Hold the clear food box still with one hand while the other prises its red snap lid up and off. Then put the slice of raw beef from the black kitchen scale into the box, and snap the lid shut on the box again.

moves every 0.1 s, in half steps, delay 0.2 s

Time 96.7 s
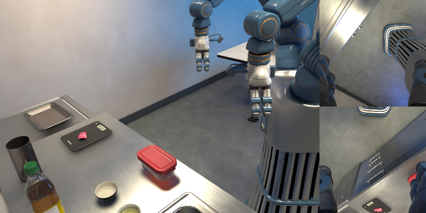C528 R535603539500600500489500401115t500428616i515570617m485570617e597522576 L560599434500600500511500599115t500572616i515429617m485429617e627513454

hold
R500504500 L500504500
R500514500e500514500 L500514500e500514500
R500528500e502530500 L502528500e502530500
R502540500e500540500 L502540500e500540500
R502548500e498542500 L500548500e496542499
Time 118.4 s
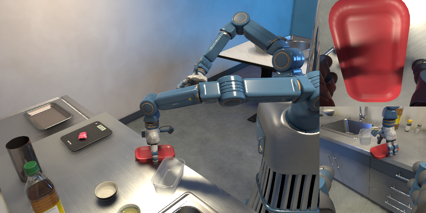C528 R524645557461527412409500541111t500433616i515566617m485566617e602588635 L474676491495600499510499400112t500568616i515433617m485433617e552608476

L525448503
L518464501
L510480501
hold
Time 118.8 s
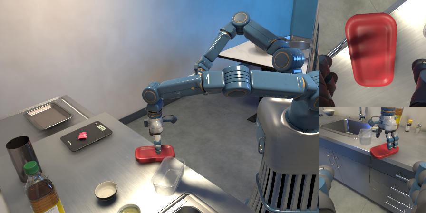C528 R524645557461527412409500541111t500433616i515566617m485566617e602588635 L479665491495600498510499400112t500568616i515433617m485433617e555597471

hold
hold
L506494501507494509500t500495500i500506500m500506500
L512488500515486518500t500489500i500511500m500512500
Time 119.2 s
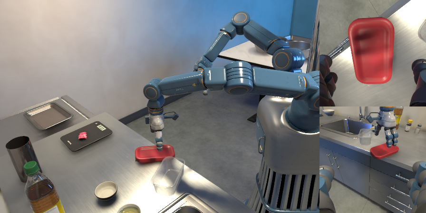C528 R524645557461527412409500541111t500433616i515566617m485566617e602588635 L479663491495600499510499400112t500568616i515433617m485433617e555597471

L518484498519482522500t500489500i500512500m500512500
L518486500521480523500t500489500i500511500m500511500
L518486501522480525500t500490500i500512500m500512500
L518486501520482526500t500489500i500512500m500512500
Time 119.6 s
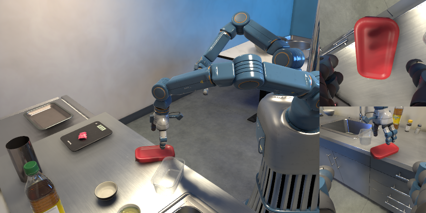C528 R524645557461527412409500541111t500433616i515566617m485566617e602588635 L482661491479597510522515403090t500557616i515445617m485445617e563586459

L518486500519482524500t500490500i500512500m500512500
L518486500521482523500t500490500i500512500m500512500
L516486500521482523500t500489500i500512500m500512500
L516486500520480526500t500489500i500505500m500505500
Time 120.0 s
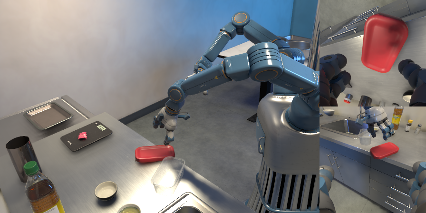C528 R524645557461527412409500541111t500433616i515566617m485566617e602588635 L486658491459589520530534411066t500546616i515457618m485458618e573576452

L516486500520480526500t500495500i500505500m500505500
L517488504521482523500i500501500m500501500
L517490504519484522500t500496498i500505499m500505499
L514488502517486520500t500497500i500503500m500502500e514460573
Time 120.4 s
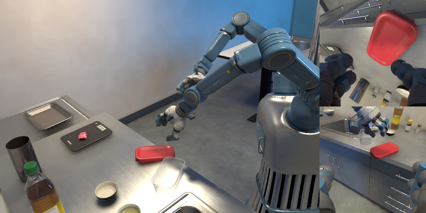C528 R524645557461527412409500541111t500433616i515566617m485566617e602588635 L490655491440576526535554423051t500538617i515464618m485464618e579566456

L512484500517484520500t500496499i500503499m500503499e512474557
L514486496517480522500t500499500i500501500m500501500
L514486498519480524500
L514486500520480526500
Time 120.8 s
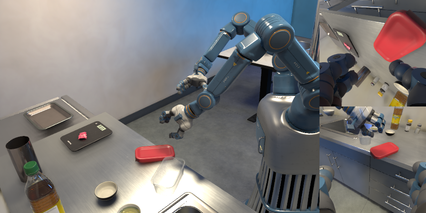C528 R524645557461527412409500541111t500433616i515566617m485566617e602588635 L493653492426561527534569436045t500534616i515467617m485467617e582559470

L516486500520480526500
L516488500519480524500
L516488500519482524500
L516486502520482526500
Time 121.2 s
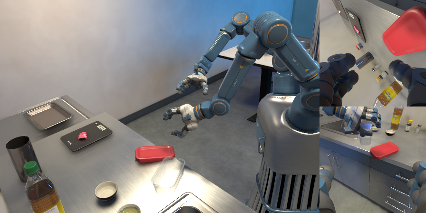C528 R524645557461527412409500541111t500433616i515566617m485566617e602588635 L497650492412542522528584453045t500535616i515467617m485467617e581559474

L516486502522480525500
L516488502522480525500
L516488502520480526500
L516486502520480526500
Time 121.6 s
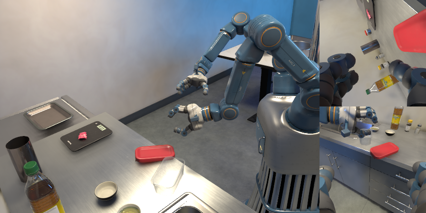C528 R524645557461527412409500541111t500433616i515566617m485566617e602588635 L501647492403521513517594471045t500535616i515467617m485467617e577562477

L514486502520482526500
L516488502520482526500
L516488502519482524500e476526530
L512488502517484520500e480522529
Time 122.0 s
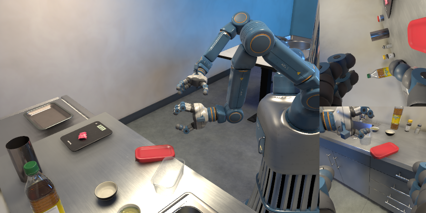C528 R524645557461527412409500541111t500433616i515566617m485566617e602588635 L504644492400501500501599487045t500535616i515467617m485467617e571568481

L508490503512488514500
L504496499505494507500
L502500498
hold
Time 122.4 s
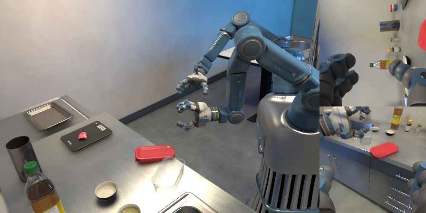C528 R524645557461527412409500541111t500433616i515566617m485566617e602588635 L506643493401491491491600496045t500535616i515467617m485467617e568571485

hold
R500502500 L500502502
R500510500e500508498 L500510500e500510502
R500520500e502520498 L500520500e502522500
R502532500e502532500 L502532500e502532500
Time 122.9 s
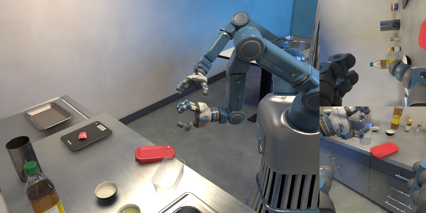C528 R524646557461527412409500541111t500433616i515566617m485566617e602589635 L506644493401491491491600495045t500535616i515467617m485467617e568573485

R502542500e500540502 L502540500e498542500
R500550500e498548502 L500550500e492550503
R500548500e498548502 L500548500e494550503
R500542500e500542502 L500542500e498542500
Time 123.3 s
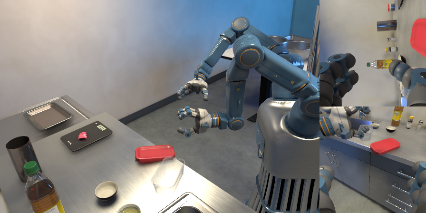C528 R524656557461527412409500541111t500433616i515566617m485566617e602598636 L506653493401491491491600495045t500535616i515467617m485467617e567582486

R502534500e502536500 L502534500e502536500
R502536500e502536500 L502536500e502538500
R500540500e500538500 L500540500e500540500
R500540500e500540500 L500540500e498542500
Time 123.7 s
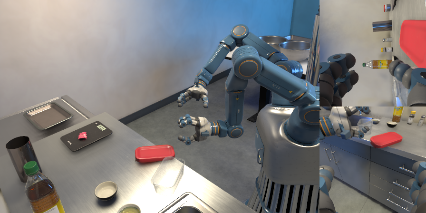C528 R524665557461527412409500541111t500433616i515566617m485566617e602607636 L506662493401491491491600495045t500535616i515467617m485467617e567591486

R500536500e502536500 L502536500e500538500
R502536500e502536500 L502536500e500538500
R500536500e502538500 L500536500e500538500
R500536500e502538500 L500538500e500538500
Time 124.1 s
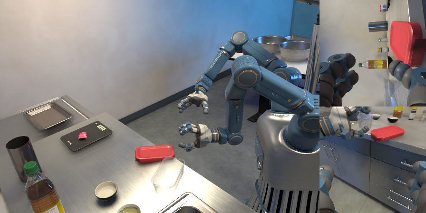C528 R524674557461527412409500541111t500433616i515566617m485566617e602616636 L506671493401491491491600495045t500535616i515467617m485467617e567600486

R500538500e502538500 L500538500e500538500
R502538500e500538500 L502538500e500540500
R500538500e502538500 L502536500e502538500
R500534500e502536500 L500534500e504536497
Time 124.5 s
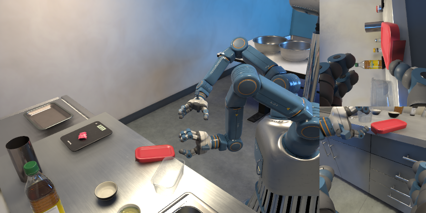C528 R524682557461527412409500541111t500433616i515566617m485566617e602625636 L506680493401491491491600495045t500535616i515467617m485467617e567609486

R500528500e504530497 L500528500e508530497
R502518500e504518497 L500518500e506520497
R502506500e502508500
hold
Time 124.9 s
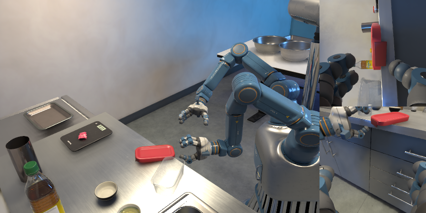C528 R524689557461527412409500541111t500433616i515566617m485566617e602631635 L506686493401491491491600495045t500535616i515467617m485467617e568615485

L502500500
hold
hold
L492502499500500502500
L482502499498500502500
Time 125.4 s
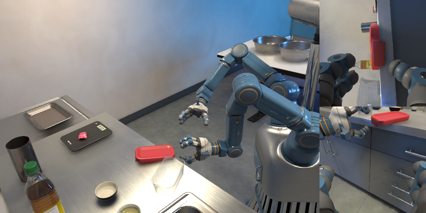C528 R524689557461527412409500541111t500433616i515566617m485566617e602632635 L506686493401491491491600495045t500535616i515467617m485467617e568615485

L475502497496498503500
L475502497497498505500
L479502497
L484500498
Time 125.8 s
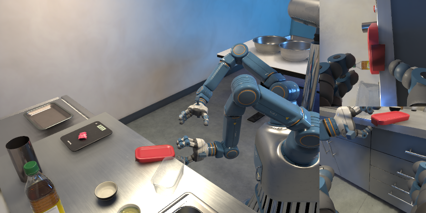C528 R524689557461527412409500541111t500433616i515566617m485566617e602632635 L501686492401488490489599493045t500535616i515467617m485467617e566617486

L488498498
L488498498
L488498498
L490498499
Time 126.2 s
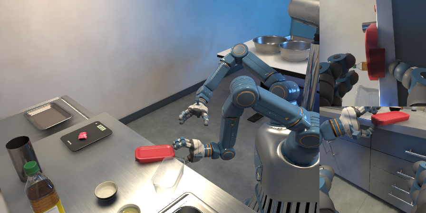C528 R524689557461527412409500541111t500433616i515566617m485566617e602632635 L498686492401488490488599493045t500535616i515467617m485467617e566618486

L492498497
L492498497
Lt500502501
hold
Lt500499501i500503500m500502500
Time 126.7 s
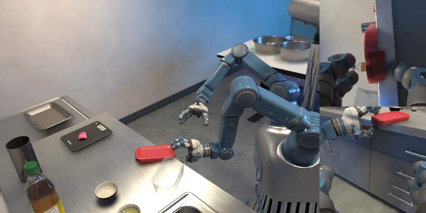C528 R524689557461526412409500541111t500433616i515566617m485566617e602632635 L497687492401489491489599494044t500533615i515467617m485467617e566618486

L494498501t500497501i500505500m500505500
L493498507t500496501
L495498509t500496500i500505500m500505500
L497498508t500496500i500505500m500505500
L499500506t500495500i500505500m500505500
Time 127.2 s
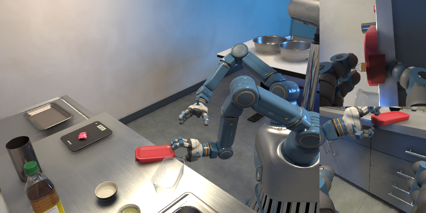C528 R524689557461527412409500541111t500433616i515566617m485566617e602632635 L496686493401488490489599494036t500530616i515471617m485471617e566618486

Li500505500m500505500
Lt500495500i500505500m500505500
Lt500495500i500505500m500505500
Lt500495500i500505500m500505500
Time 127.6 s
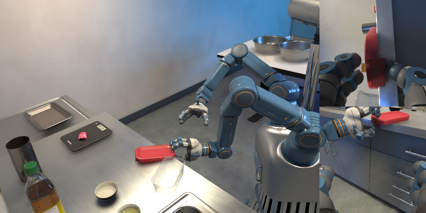C528 R524689557461527412409500541111t500433616i515566617m485566617e602632635 L496687494401488490489599493027t500525616i515476617m485476617e565618487

Lt500495500i500505500m500505500
Lt500495500i500505500m500505500
Lt500495500i500506500m500505500
Lt500495500i500502500m500506500
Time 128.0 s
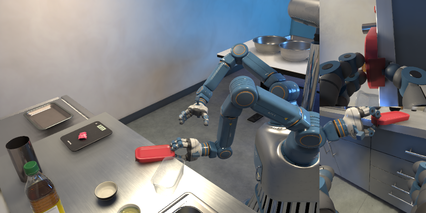C528 R524689557461527412409500541111t500433616i515566617m485566617e602632635 L496687494401488490488599493017t500520616i515481618m485481618e565618487

Lt500498499i500503499m500502499
Lt500494496i500506496m500506496
L500494500t500490493i500510494m500509494
L500488500t500489493i500511494m500510494
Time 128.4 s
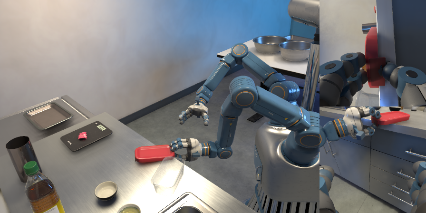C528 R524689557461527412409500541111t500433616i515566617m485566617e602632635 L496686494401488490488599493013t500518616i515482618m485482618e565618487

L502484500502500500500
L500482500504502497500
L498478500505504495500
L498472500505504495500
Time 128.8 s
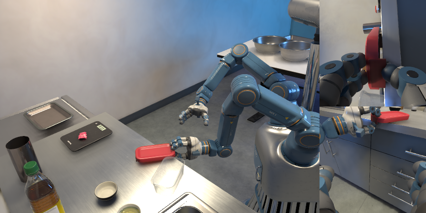C528 R524689557461527412409500541111t500433616i515566617m485566617e602632635 L496683494401489491489599495011t500517615i515483617m485483617e568615486

L498474500505504495500
L498480500505502495500
L498488500504502497500
hold
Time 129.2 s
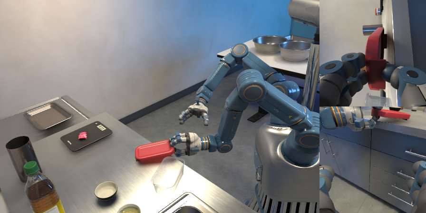C528 R524689557461527412409500541111t500433616i515566617m485566617e602632635 L495678494401493493493600499010t500516614i515483617m485483617e572610483

hold
hold
L502490500
L500480500
L500478500
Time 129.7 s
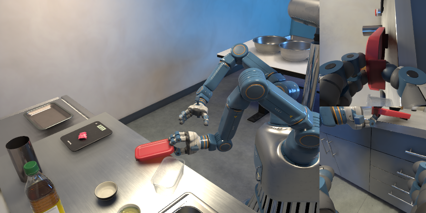C528 R524689557461527412409500541111t500433616i515566617m485566617e602632635 L495678494400493494493600500010t500516614i515484617m485483617e573609482

L502482500
L502490500
L500496500
hold
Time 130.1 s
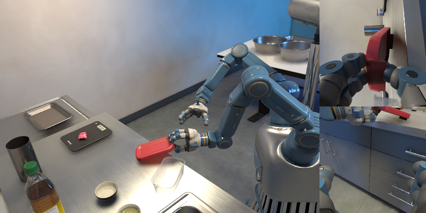C528 R524689557461527412409500541111t500433616i515566617m485566617e602632635 L495673494400493494493600500009t500515614i515484617m485484617e576606481

hold
L502510500498498502500
L504520499496498503500
L504528499494498503500
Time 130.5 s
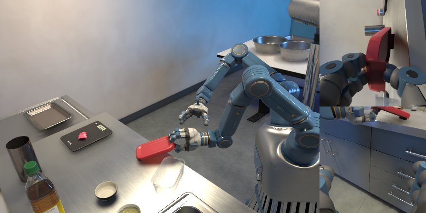C528 R524689557461527412409500541111t500433616i515566617m485566617e602632635 L495674494401492493492600499009t500515614i515484617m485484617e575607482

L506532499494496503500
L506534499494496503500
L504530499494496503500
L502524500
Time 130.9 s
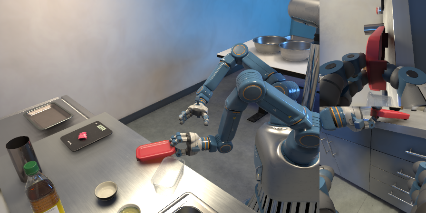C528 R524689557461527412409500541111t500433616i515566617m485566617e602632635 L496681494401489491490599495009t500517615i515485616m485485616e569613485

L502518500
L502514500500500500500i500507497m500505498
L502512500
L500508500
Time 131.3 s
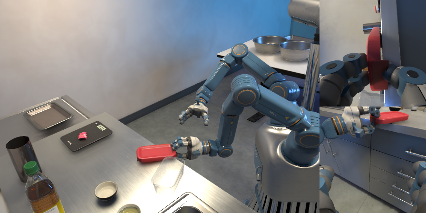C528 R524689557461527412409500541111t500433616i515566617m485566617e602632635 L497685494401488490488599494009t500518615i515486615m485487615e566617487

L500504500
hold
hold
L500500500500500500500
hold
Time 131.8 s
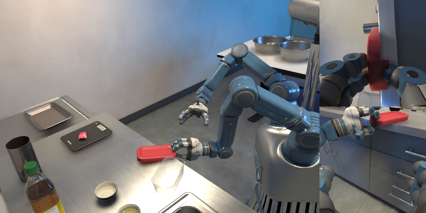C528 R524689557461527412409500541111t500433616i515566617m485566617e602632635 L497686494401487490487599493009t500518616i515486616m485486615e566618487

Lt500488493i500505498
hold
L500500500500500500500
hold
hold
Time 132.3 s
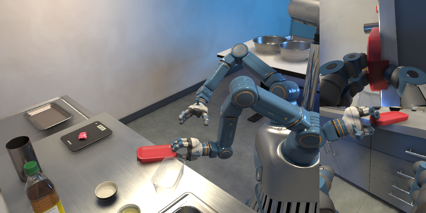C528 R524689557461527412409500541111t500433616i515566617m485566617e602632635 L497686494401486491486599493009t500518616i515486616m485486615e565619487

hold
Lt500491495i500504498m500503499
Lt500497499i500501500m500501500
Lt500501500i500499500m500499500
Lt500501500i500499500m500499500
Lt500502499i500498500m500498500
Lt500502499i500498500m500497500
Lt500506499i500493500m500493500
Lt500506500i500491501m500491501
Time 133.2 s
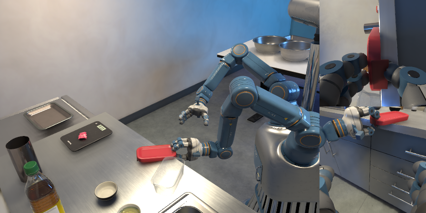C528 R524689557461527412409500541111t500433616i515566617m485566617e602632635 L497686494401486490487599493014t500520616i515484616m485484616e565619487

Lt500504500m500493501
Li500495501
Li500498501m500498501
hold
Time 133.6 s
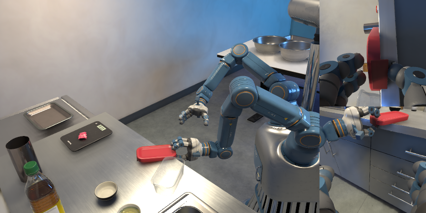C528 R524689557461527412409500541111t500433616i515566617m485566617e602632635 L496686494401486490487599493026t500526616i515477617m485477616e565619487

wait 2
L506502497499500496500
L511504492499500492500
L513502492501500492500
L509500493
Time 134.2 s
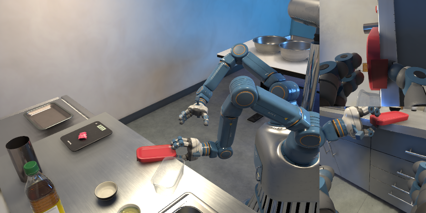C528 R524689557461527412409500541111t500433616i515566617m485566617e602632635 L497686494401488490489599493028t500526616i515476617m485475617e566617486

L505500495500498498500
hold
hold
Lt500498500i500503500m500502500
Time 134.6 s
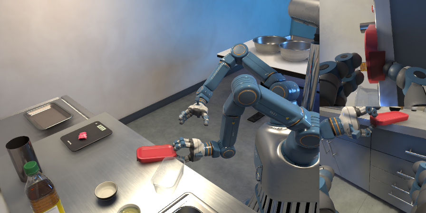C528 R524689557461527412409500541111t500433616i515566617m485566617e602632635 L499686493401491490492599493028t500526616i515476617m485475617e567616485

Lt500496500i500505500m500504500
Lt500496500
Lt500496500i500505500m500504500
Lt500495500i500505500m500505500
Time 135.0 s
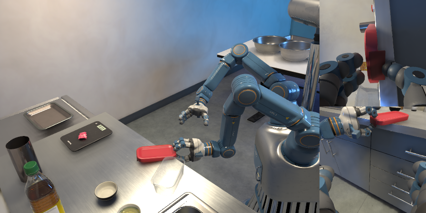C528 R524689557461527412409500541111t500433616i515566617m485566617e602632635 L499686493401491490492599493022t500523616i515479617m485478617e567616485

Li500505500
Lt500495500i500506500m500505500
Li500500499m500505500
Lt500501500i500500499m500503500
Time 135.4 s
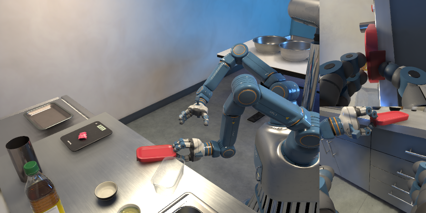C528 R524689557461527412409500541111t500433616i515566617m485566617e602632635 L499686493401491490492599493014t500519616i515483618m485482617e567616485

Lt500496497i500505497m500503498
Lt500492495i500509496m500506496
Lt500489494i500511495m500508495
hold
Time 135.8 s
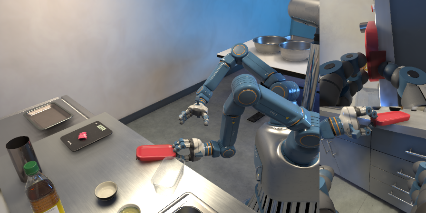C528 R524689557461527412409500541111t500433616i515566617m485566617e602632635 L499686493401491490492599493012t500518615i515483617m485483618e567616486

hold
hold
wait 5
L500492500
L500484500
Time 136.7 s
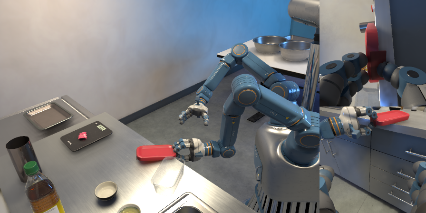C528 R524689557461527412409500541111t500433616i515566617m485566617e602632635 L499686493401491490492599493011t500518615i515484617m485483617e567616485

L502478500
L502476500
L498478500502502500500
L496478501502502498500
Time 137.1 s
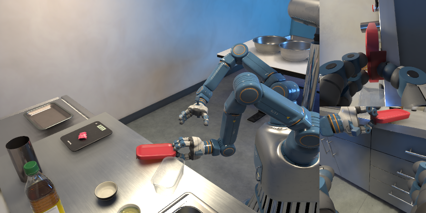C528 R524689557461527412409500541111t500433616i515566617m485566617e602632635 L499683493401491490492599493011t500518615i515484617m485483617e570613484

L488480502505502493500
L480482505509504491500
L481486507507504491500
L486490504505504493500
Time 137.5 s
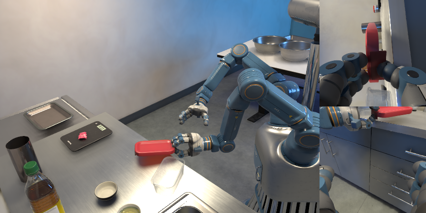C528 R524689557461527412409500541111t500433616i515566617m485566617e602632635 L497679493401495491496600497011t500518615i515484617m485483617e574608482

L492494503
hold
L500500500502500500500
hold
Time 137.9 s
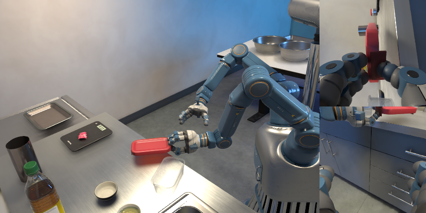C528 R524689557461527412409500541111t500433616i515566617m485566617e602632635 L494677494400500493500600500011t500518615i515484617m485483617e576607481

L502498500500500500500
L500496500
L496486501i500509496m500508495
L494474503
